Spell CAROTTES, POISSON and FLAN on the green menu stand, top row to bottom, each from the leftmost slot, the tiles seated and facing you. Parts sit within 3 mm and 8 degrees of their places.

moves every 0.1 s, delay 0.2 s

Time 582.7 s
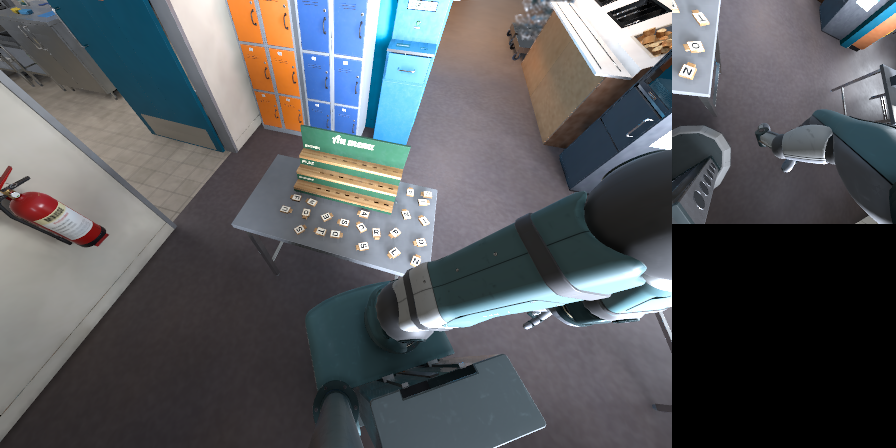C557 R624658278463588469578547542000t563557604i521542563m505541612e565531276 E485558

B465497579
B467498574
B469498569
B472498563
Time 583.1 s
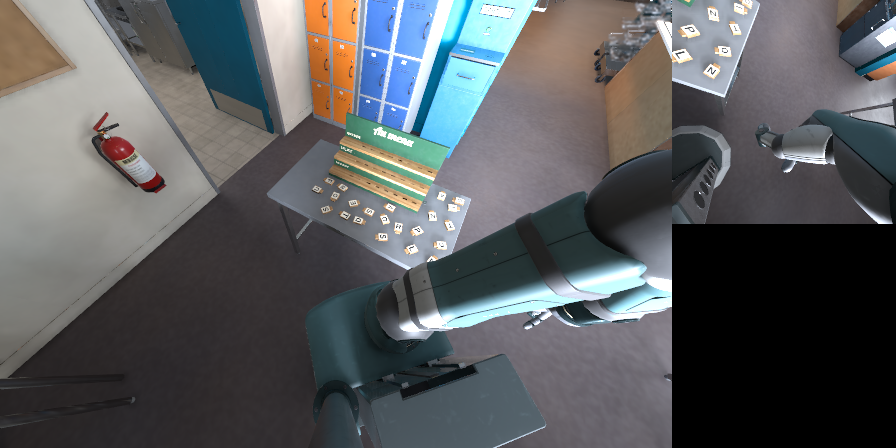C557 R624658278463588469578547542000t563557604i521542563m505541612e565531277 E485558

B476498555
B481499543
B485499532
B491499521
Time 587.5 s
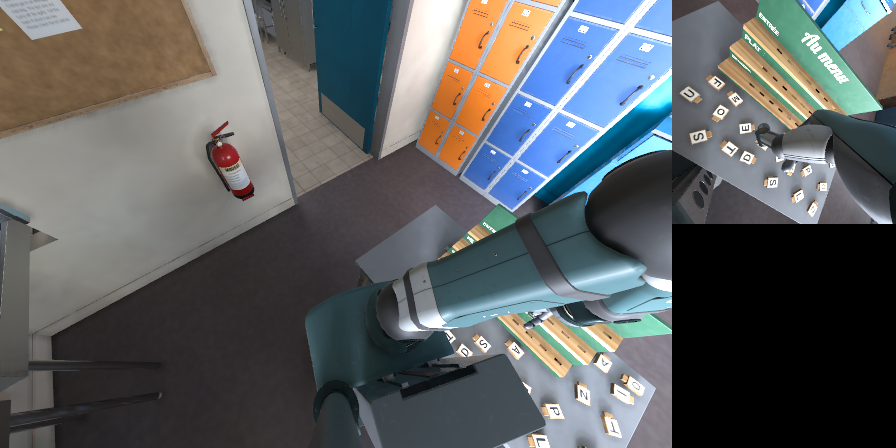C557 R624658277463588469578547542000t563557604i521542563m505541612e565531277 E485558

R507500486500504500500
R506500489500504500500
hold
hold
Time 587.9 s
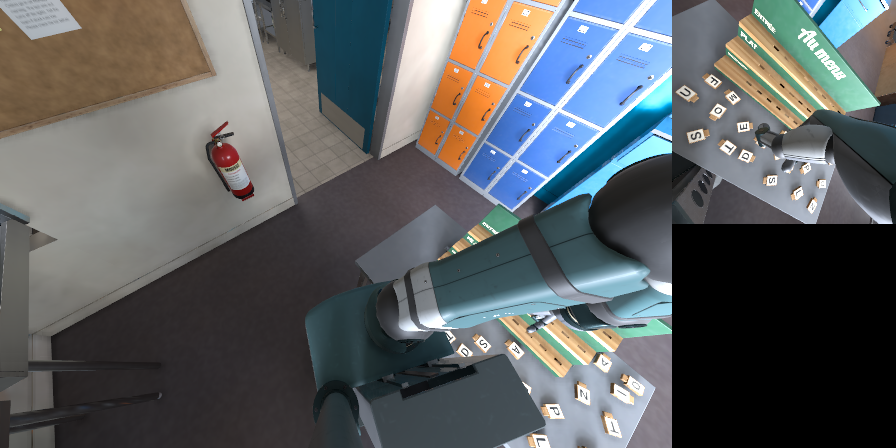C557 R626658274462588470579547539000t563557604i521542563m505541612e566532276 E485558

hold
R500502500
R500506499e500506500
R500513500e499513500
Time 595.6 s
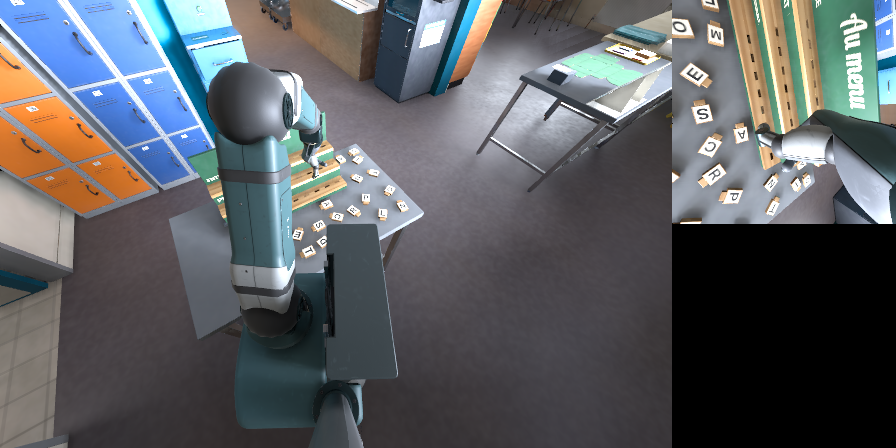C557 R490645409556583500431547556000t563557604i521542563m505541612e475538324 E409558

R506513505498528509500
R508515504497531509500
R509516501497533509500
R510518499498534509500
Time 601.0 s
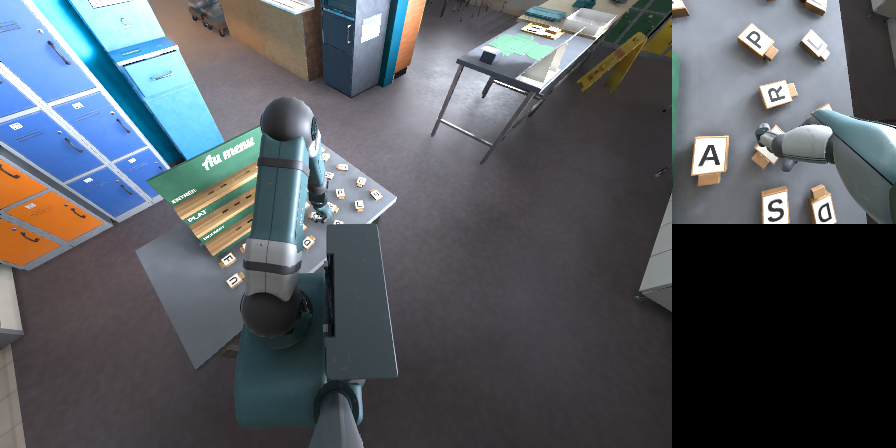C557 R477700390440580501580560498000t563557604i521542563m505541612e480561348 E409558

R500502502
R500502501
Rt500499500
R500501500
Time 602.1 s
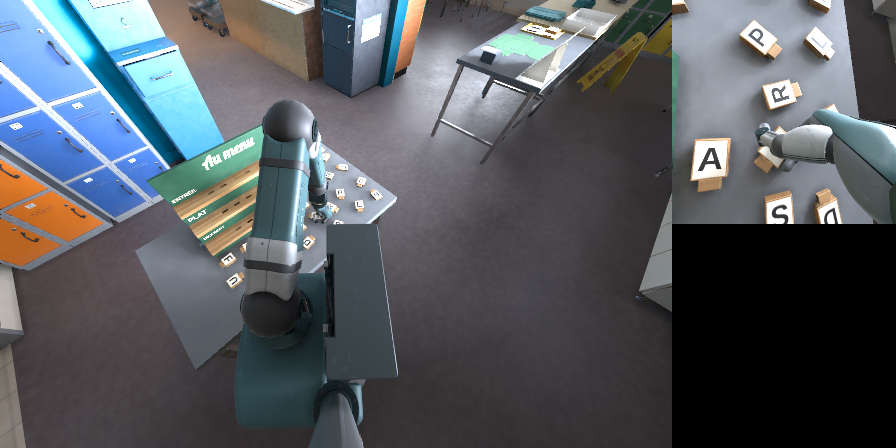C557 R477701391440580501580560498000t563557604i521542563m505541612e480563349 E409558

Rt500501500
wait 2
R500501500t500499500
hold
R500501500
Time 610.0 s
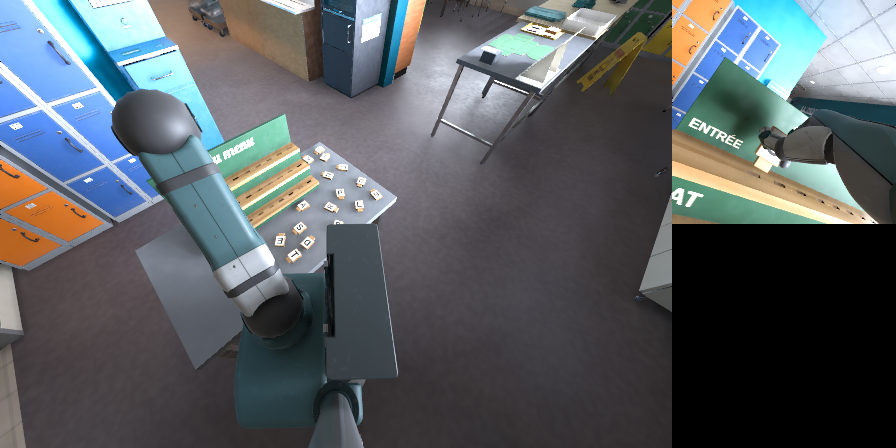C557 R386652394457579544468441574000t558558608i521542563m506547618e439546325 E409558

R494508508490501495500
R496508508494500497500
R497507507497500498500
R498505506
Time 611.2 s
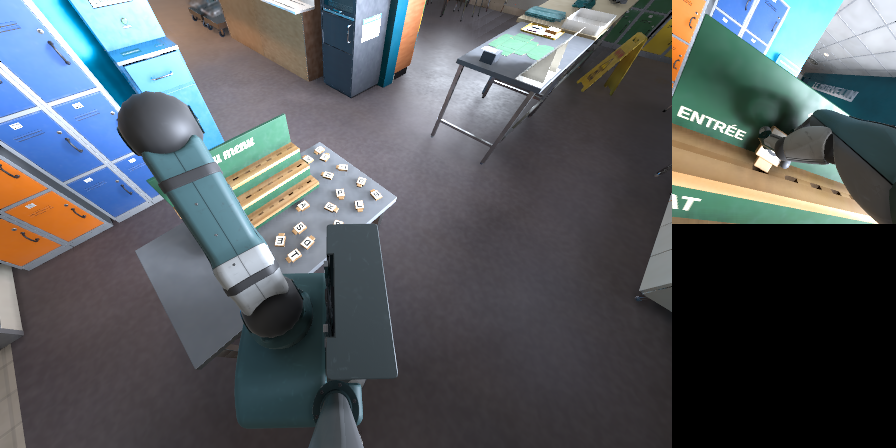C557 R382659401463588530466457584000t558558608i521542563m506547618e438548328 E409558

R503503498510499505500
R503503496512499505500
R502503497509499504500
hold
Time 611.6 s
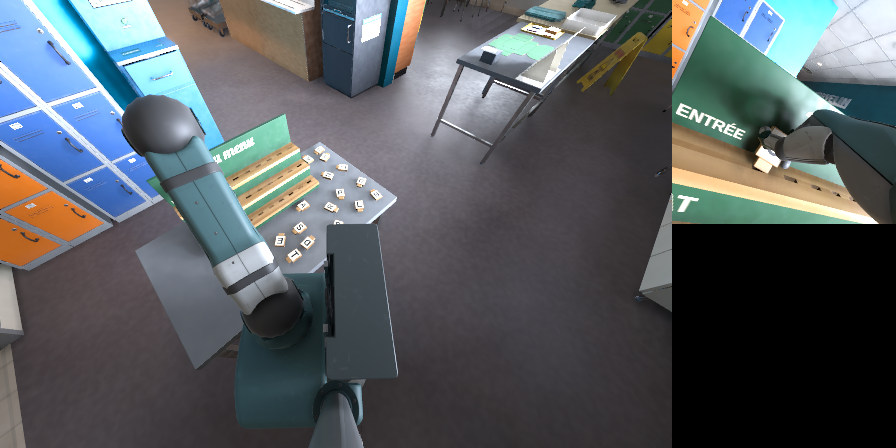C557 R383659401459582540468446578000t558558608i521542563m506547618e436552331 E409558

hold
hold
R501503498505499501500
R501504496510499502500
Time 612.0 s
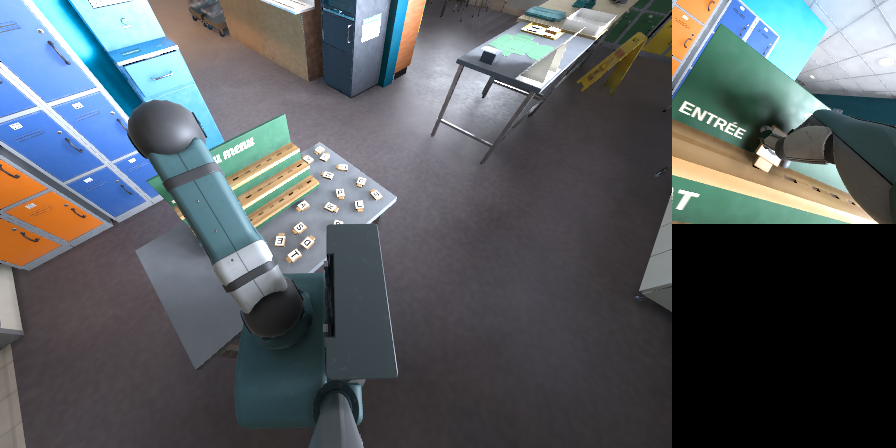C557 R383659401456578544469441575000t558559607i521542563m507548618e435553332 E409558

R501506495512499502500
R501506496511499502500
R501506497508499501500
R501505498505500500500
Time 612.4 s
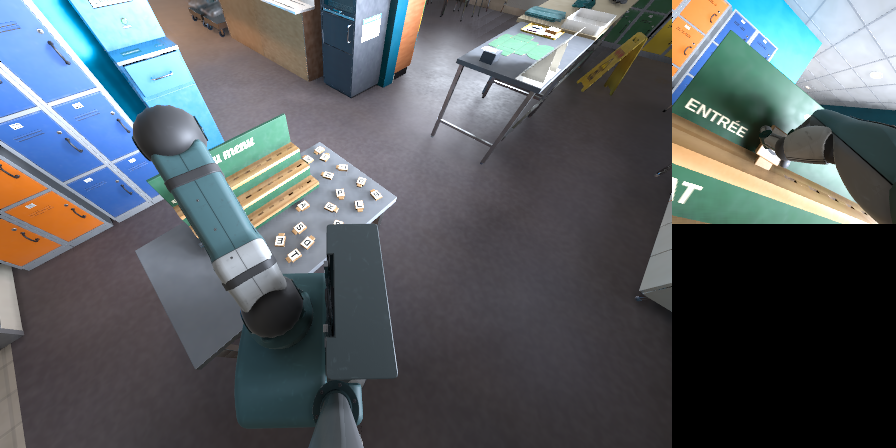C557 R383660399454571553470431566000t558559607i521542563m507548619e432559336 E409558

hold
R501502500
hold
hold
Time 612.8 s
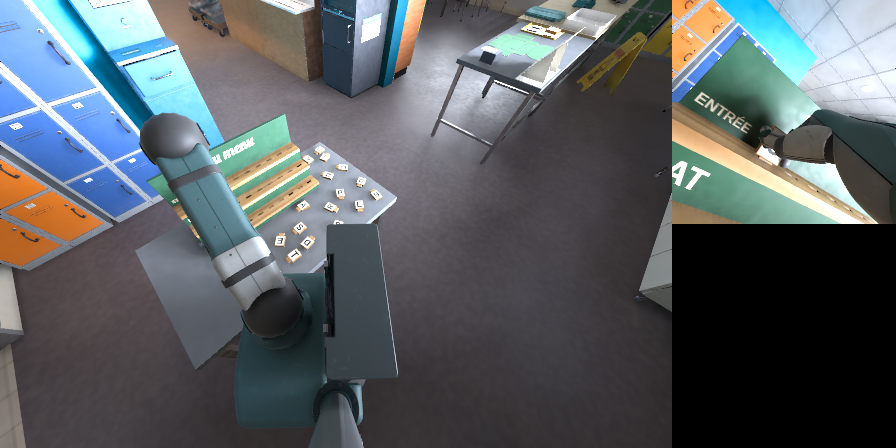C557 R384662399453567557470427561000t558559608i521542563m507548619e431561337 E409558

hold
hold
Rt500489506m500502502
Rt498489507
Rt497489507m500503502
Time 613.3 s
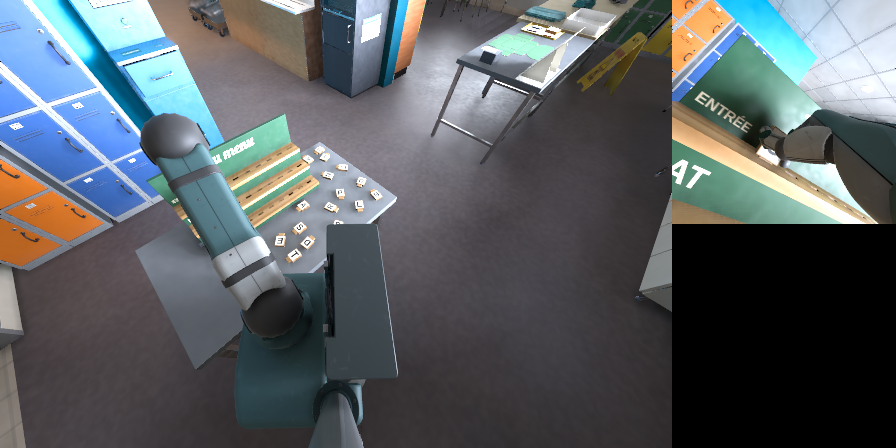C557 R384662399453567557470427561000t558558608i521542563m507548619e431561337 E409558

Rt498488506m500503502
Rt500488505m500503502
Rt501489503
Rt502492501m500501501
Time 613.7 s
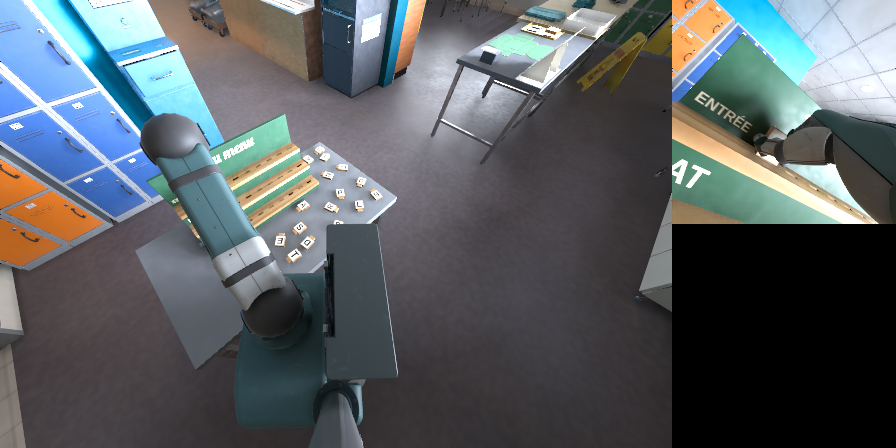C557 R384662399453567557470427561000t557543616i521542563m506551621e431561337 E409558

R499500500500500500500t500499500
Rt498503500m499500501
Rt497504501
hold
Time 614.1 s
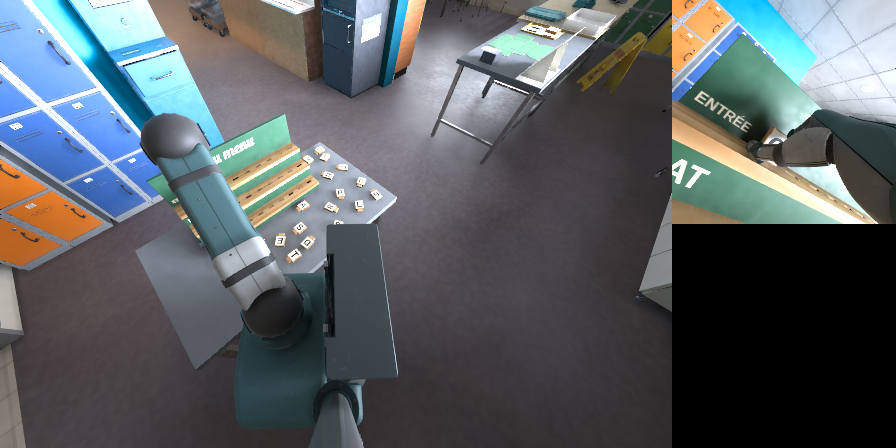C557 R384662399453567557470427561000t558535618i521542563m506552623e431562337 E409558

Rt498501501
R502499499500500499500t498503500m499500500
R509498494500500496500t497499501
R518496489500501492500t495496502
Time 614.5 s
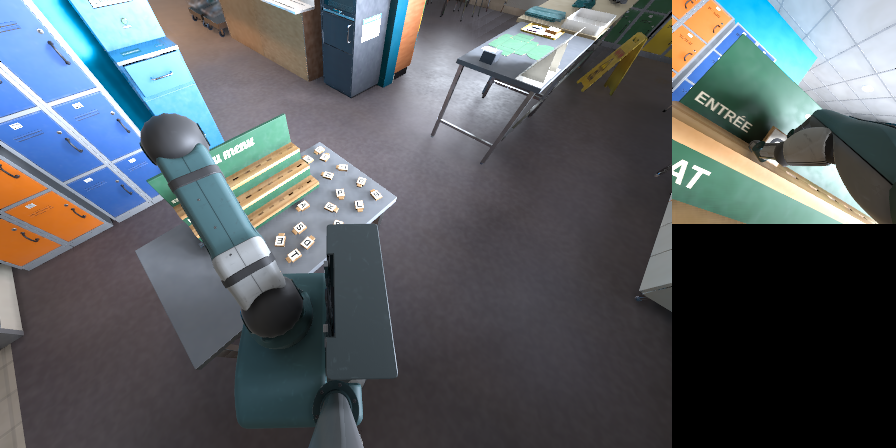C557 R384662399453567557470427561000t555538619i521542563m505552623e431561337 E409558

R527495488500501485500
R531494490499500477500t500502499
R532493493498498472500t501505498
R531493497498497471500t502506498
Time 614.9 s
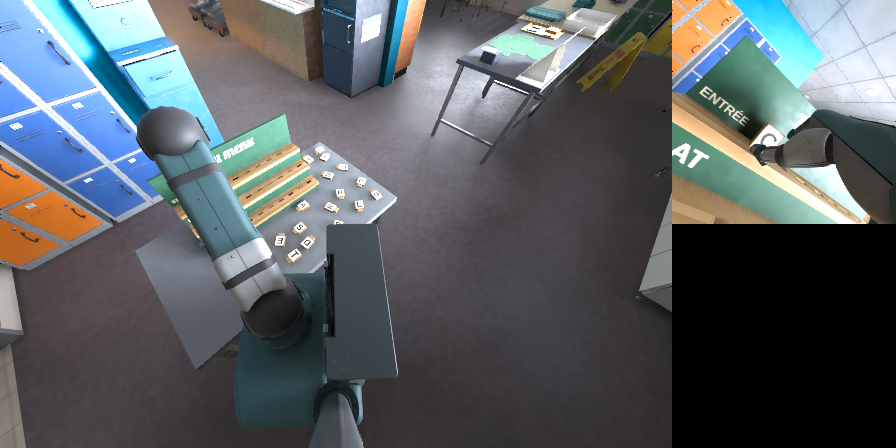C557 R393661395465574557459433562000t551536621i521542563m505552623e437553332 E409558

R528492500497495470500t501505498
R526492502496493470500
R524491504496492471500
R522491505495490472500t500502499
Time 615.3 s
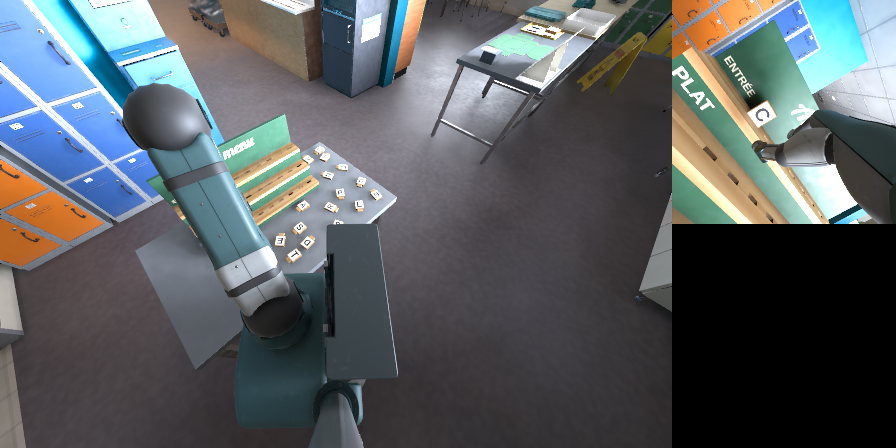C557 R406658393496584554432458560000t553542618i521542563m505553623e447541322 E409558

R520492507494488472500
R518493509493486473500t500502499
R516494511493485474500t499502499
R514495512492483475500
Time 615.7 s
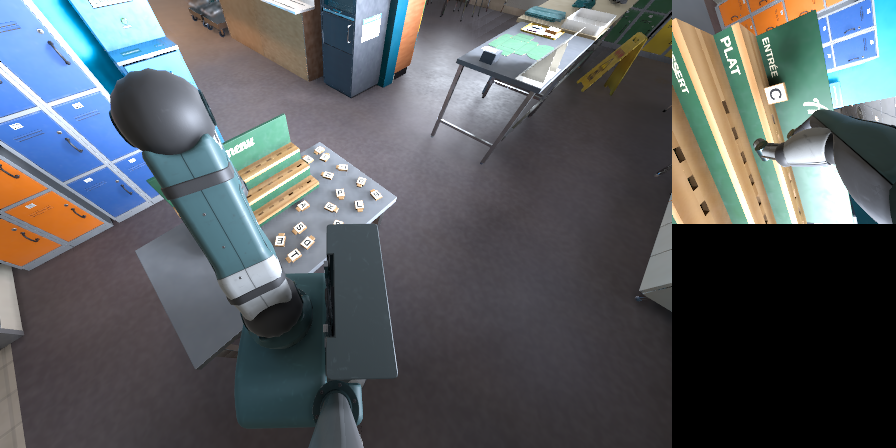C557 R415655395522584550413494549000t553544617i521542563m505553623e452536316 E409558

R512496513491482476500t499502499
R511499513490481478500
R510501514490479479500t500502499
R509503514489478480500
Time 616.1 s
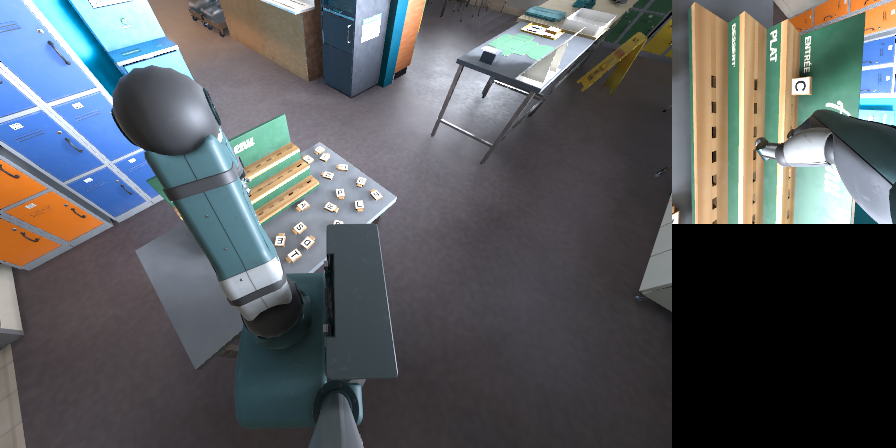C557 R421653400539579548408530525000t552547616i521542563m505552623e453536318 E409558

R507506514488477482500
R506508513487476483500
R505511512486475485500
R505513511486475487500
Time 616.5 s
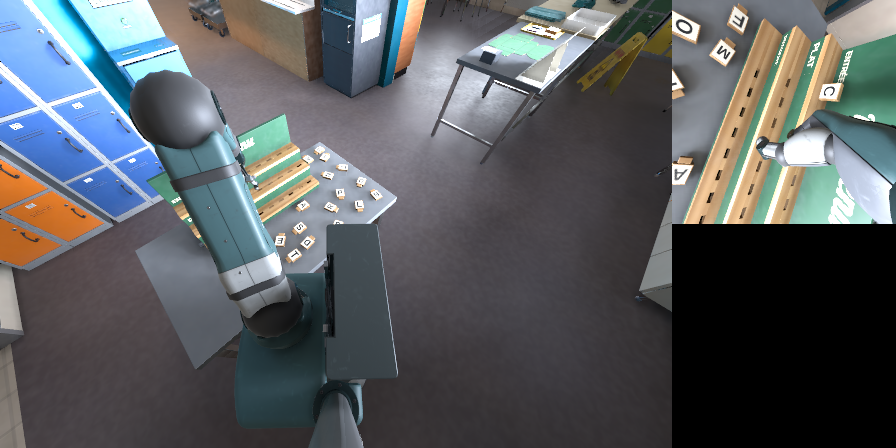C557 R425654406544575549418556488000t552548615i521542563m505553623e450542326 E409558

R505515509486476489500
R504516507487479492500
R503516505490483494500
R502515503493488496500
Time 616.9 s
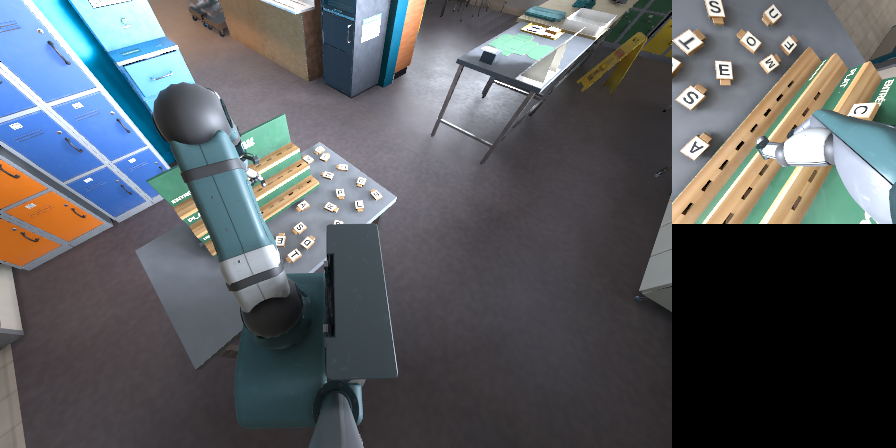C557 R427660410540577549440563450000t552548615i521542563m505553623e447551336 E409558

R501509501496494498500
hold
hold
hold
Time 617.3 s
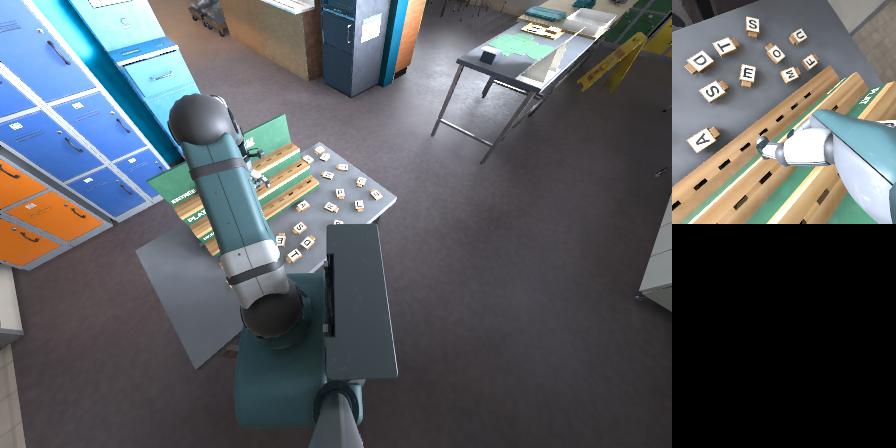C557 R427665411537580547451560436000t552548615i521542563m505553623e446555339 E409558

B498500495
B491500481
R501500500 B482501462
B474501447
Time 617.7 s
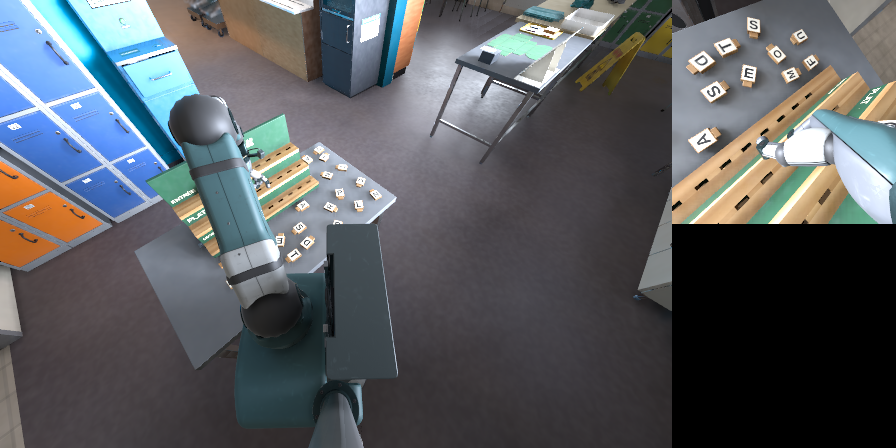C557 R428665411537580548451560437000t552548615i521542563m505553623e447555340 E409558

R504500501 B471501442
B473501446
B480501458
R498500499 B490500478
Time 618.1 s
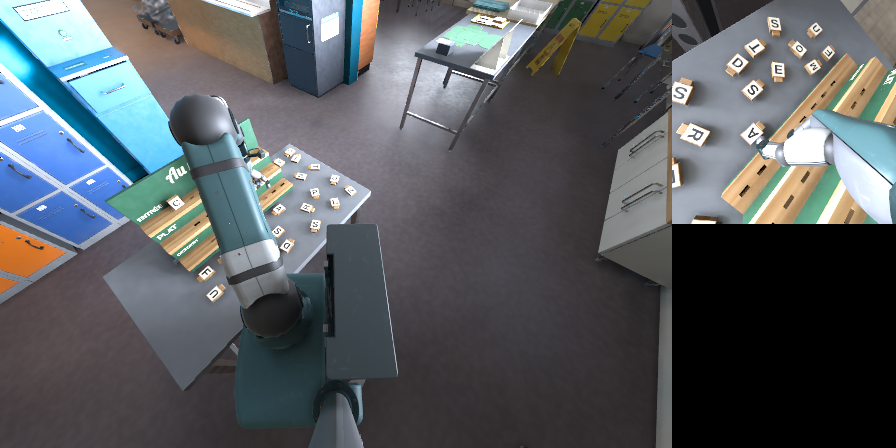C557 R427665411537580547451560437000t552548615i521542563m505552623e446555339 E409558

hold
R496499499
hold
R501500500
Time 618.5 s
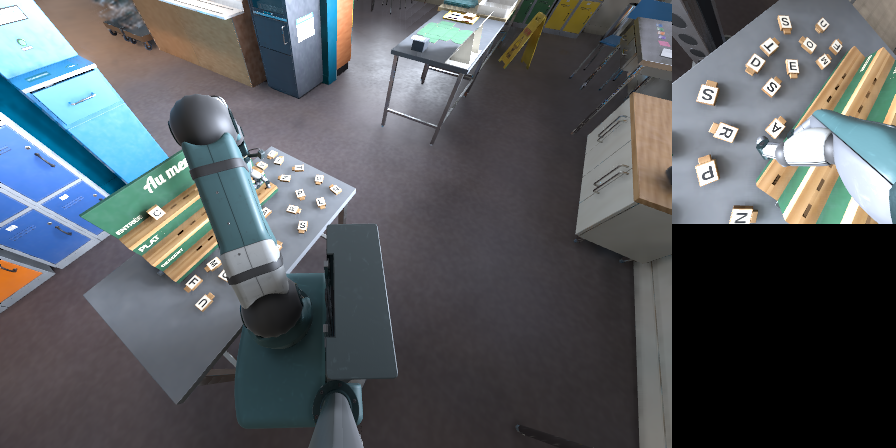C557 R427665411537580548451560437000t552548615i521542563m505553623e447555339 E409558

hold
hold
hold
hold
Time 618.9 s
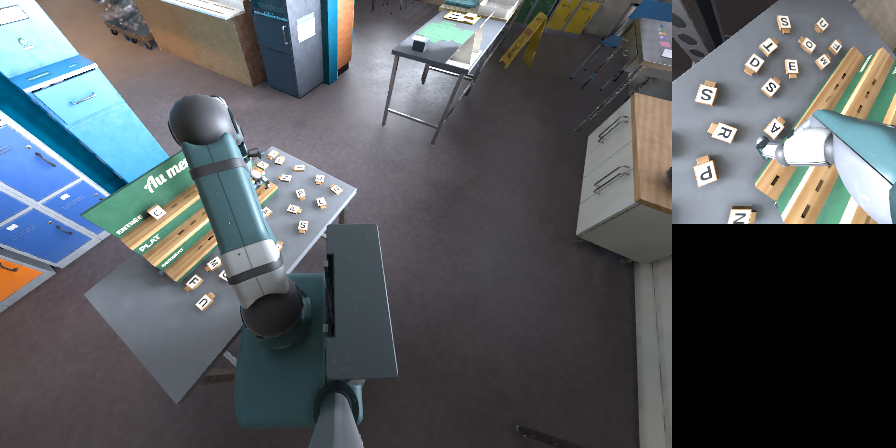C557 R427665411537580548451560437000t552548615i521542563m505553623e446555339 E409558

R499509502
R497520505
R495531509
R494537511
R494539510
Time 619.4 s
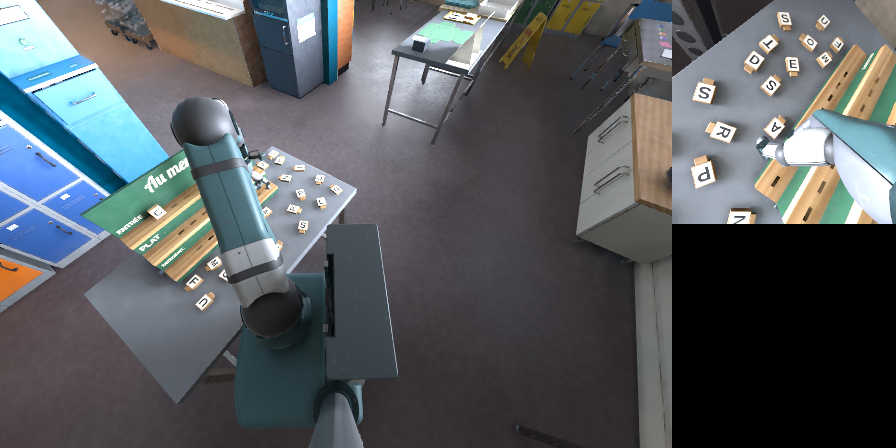C557 R427671412537580547451560437000t552548615i521542563m505553623e444560343 E409558

R494536509
R495529507
R497521505
R498511502
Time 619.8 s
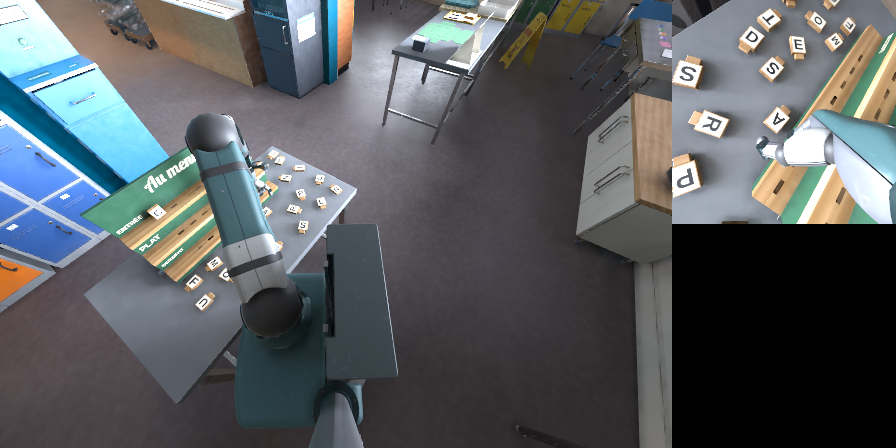C557 R424686417537580547451560437000t552548615i521542563m505553623e441572350 E409558

hold
R500500500
hold
hold
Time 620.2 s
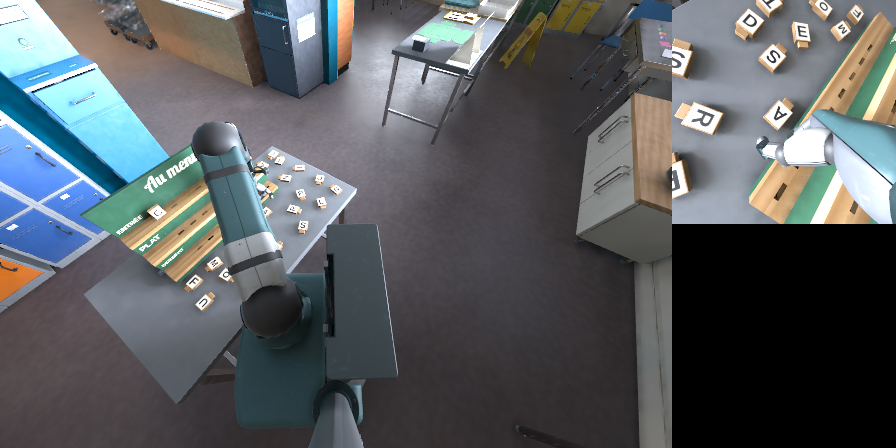C557 R423690418537580547451560437000t552548615i521542563m505553623e441574351 E409558

hold
Rt503503498m500492494
hold
Rt503502498m500493495
Rt503501498m500496495
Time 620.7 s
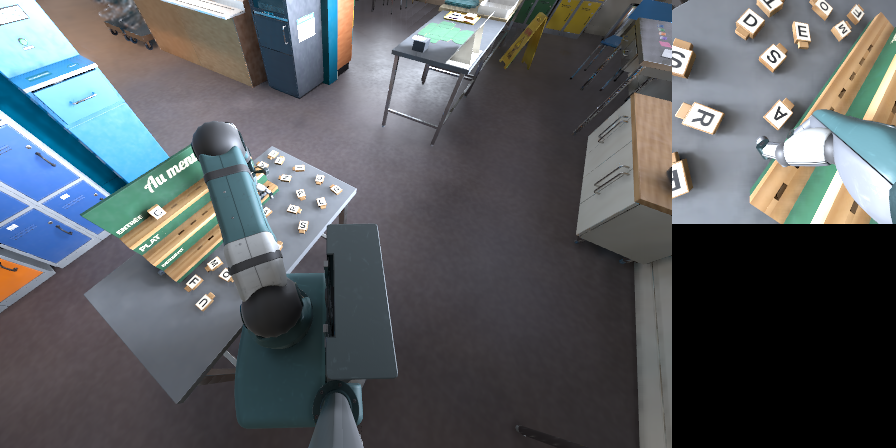C557 R423690418537580548451560437000t554550614i521542563m504548620e441574351 E409558

Rt503501498
Rt503501498m501498496
Rt503502498
Rt503502498
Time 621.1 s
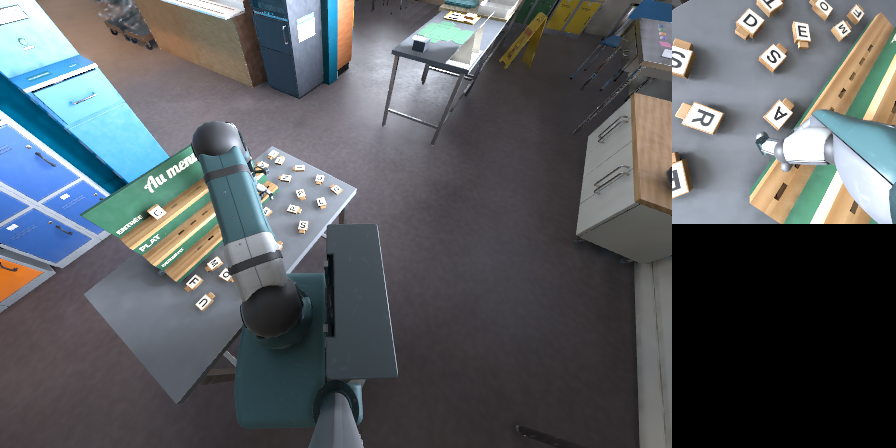C557 R423690418537580548451560437000t557551612i521542563m505542614e441574351 E409558

Rt503501498
Rt503501498
Rt503501498
Rt502501498
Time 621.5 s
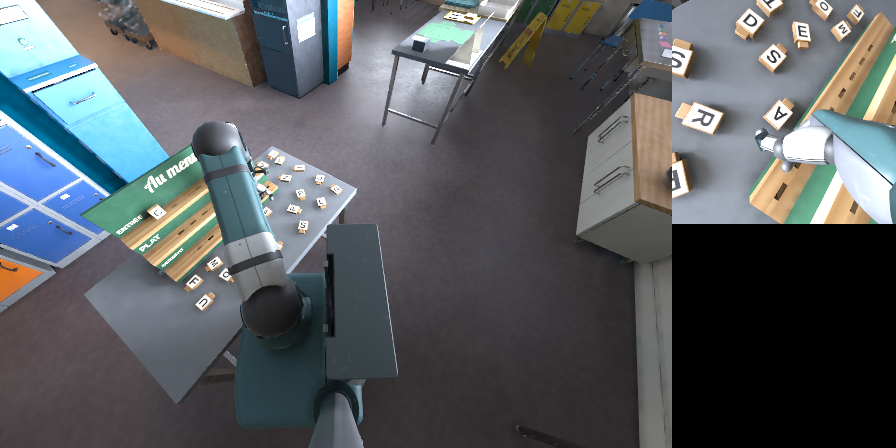C557 R423690418537580548451560437000t561553609i521542563m505542612e441574351 E409558

Rt502501498 E502500
E517500
Rt501501499 E545500
Rt500501499 E580500
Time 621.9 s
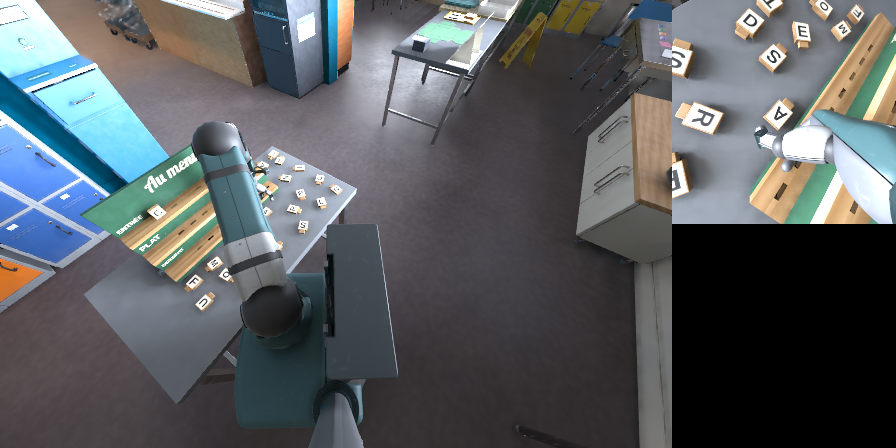C557 R424690418537580547451560437000t564554607i521542563m505542612e441574351 E409558

E611500
E631500
E637500
Rt499501499 E627500
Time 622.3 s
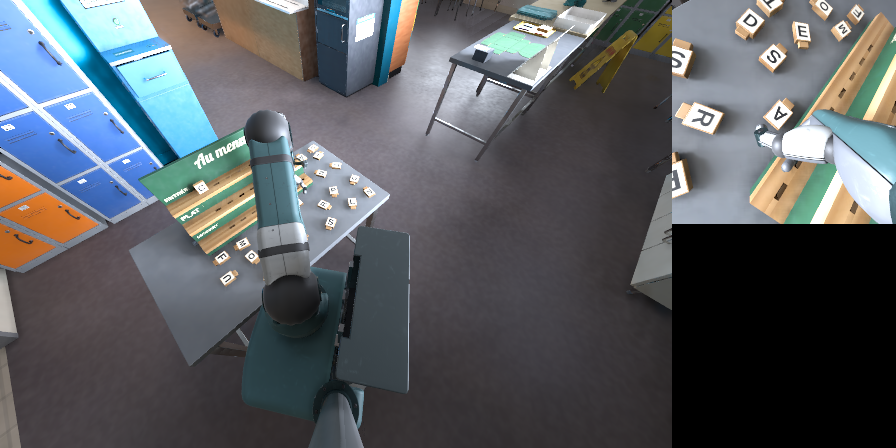C557 R487690433550580533433560456000t564555606i521542563m505542612e482574364 E428558

E602500
E566500
Rt499501499
hold
